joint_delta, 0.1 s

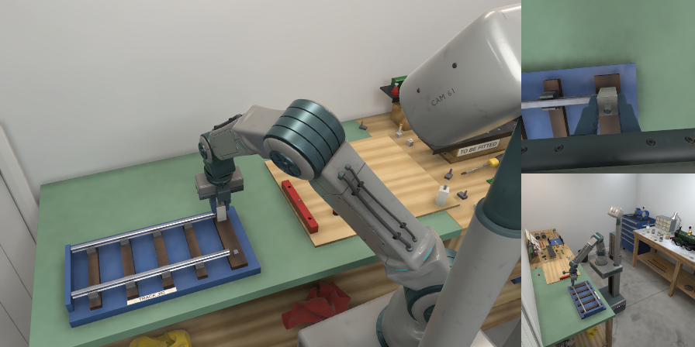R joints -60 37 -41 101 28 43 11, 544 252 76, 17 -1 -98, -7 -100 -1, 23. Torso joints 508. Camera -251 472 846, 72 -30 -63, -40 -92 -1

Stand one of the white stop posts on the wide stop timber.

R500500500500500500500510
